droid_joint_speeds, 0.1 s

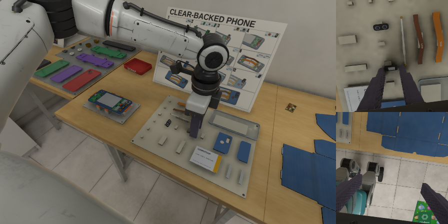R joints 170 58 -122 107 -41 115 -132, 279 -304 1199, 0 0 -100, 0 -100 0, 128. L joints 107 26 -115 95 104 -72 156, 471 111 871, 0 0 -100, 100 4 0, 31. Torso joints 316. Base. Head 28 46. Camera 141 38 1287, 61 33 -72, 47 -88 0

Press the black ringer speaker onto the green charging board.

[0.00, 0.00, 0.00, 0.00, 0.00, 0.00, 0.00, 0.00, -0.01, 0.00, -0.01, 0.00, -0.01, 0.01, 0.00, 0.76, 0.000, 0.000, 0.000, 0.00, 0.00, 0.00]
